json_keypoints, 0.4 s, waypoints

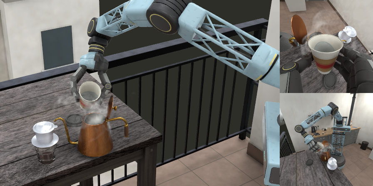R 826 -171 1173, 0 68 -74, 95 22 21, 62, tips 0 -48 176, 30 39 178, 0 37 178, -30 35 178. Camera 317 1315 2062, 18 -86 -49, -98 -21 2
{"arm": {"points": [825.9, -252.5, 1262.0, 787.4, -180.7, 1164.9, 865.3, -162.3, 1182.1], "thumb": [0.0, -47.9, 176.0], "index": [30.3, 39.2, 177.8], "middle": [0.0, 37.2, 178.1], "ring": [-30.3, 34.5, 177.6]}}

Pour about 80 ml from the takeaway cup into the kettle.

{"arm": {"points": [824.7, -236.5, 1265.6, 788.5, -168.8, 1167.4, 851.3, -149.4, 1180.6], "thumb": [0.0, -40.1, 175.2], "index": [30.3, 34.2, 177.0], "middle": [0.0, 32.0, 177.2], "ring": [-30.3, 32.2, 177.1]}}
